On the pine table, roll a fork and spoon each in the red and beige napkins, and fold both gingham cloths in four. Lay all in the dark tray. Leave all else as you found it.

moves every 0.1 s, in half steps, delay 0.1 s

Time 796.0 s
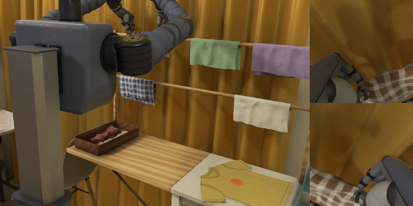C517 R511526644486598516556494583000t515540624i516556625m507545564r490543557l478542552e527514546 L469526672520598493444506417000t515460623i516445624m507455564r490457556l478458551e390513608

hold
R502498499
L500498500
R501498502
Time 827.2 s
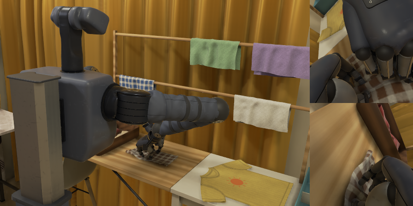C517 R497670586520593532417498555016t514526624i515570625m506543570r490541565l479539559e560585513 L508670603505600503417503555001t516465623i516441624m507457566r491460559l479460554e427575600

Rt502497500i500499500m500500502 Lt500502501m500500502r499499501
Rt502505499i500495499m500500502 Lt500504501i500497501m500500502r500500502
Rt502512498i501489498m500501499r500500498l500500498 Lt500507501i500494501m500502504r500501504l500501504
Rt503518496i502484496m500500497r500500497l501500497 Lt499509501i499492501m500502504r500501505l500501504
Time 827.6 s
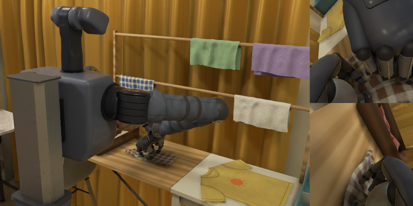C517 R497670586520593532417499555018t514524624i515571625m506543573r490540566l479539560e560585513 L508670603505600503417503555003t515466623i516440624m507456567r490459560l479460555e427575600

Lt500508501m500501504l500501504
Rm500500497r500500497l501501497 Lt500507501i499494500
Rt500501501i500500501m500500497r500500497 L498504501t500507501i499496500m500499502r500500502
Rt500499501m500500497l500500498 Lt500504501i499499500
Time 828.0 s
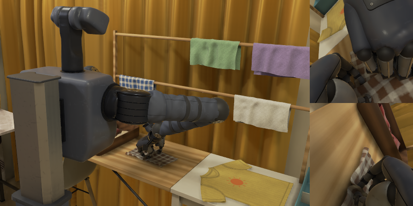C517 R497670586520593532417499555000t516539621i517557622m507543570r491540563l479540556e560585513 L508670603505600503417503555012t515472624i515433625m507458572r490460565l478461559e427575600

Rt500498501i499502501m500500497r499500497l500500498 Lt500497500i500504500r500500501
Rt500498501i499502501m500500497l500500498 Lt501490498i502511498m500499498r500500498l501499498
Rt500497501i499503501m500501499r500501498 Lt502484496i503516496m500500497r500500497
Rr500501500 Lm500500497l501499497
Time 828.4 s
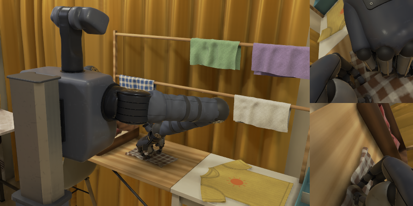C517 R497670586520593532417499555000t516538622i516559623m507543566r490540559l479540554e560585513 L508670603505600503417502555010t515471624i515434625m507457573r490460566l478461559e427575600

Rt500495501i500503501m500500502r500500502l500500502 Lt501491498i501508498m500500497r500500497
Rt499493502i499504502m500500507r500499506l500499505 Lt500494499m500500497r500500497l500500498
Rt500497501i500502501m499500508r500499507l500499506 Li500506498m500500497l500500498
Rt501505499i501496499m499500505r500500503l501500503 Lt501492498i501507498m500500497r500500497l500500498
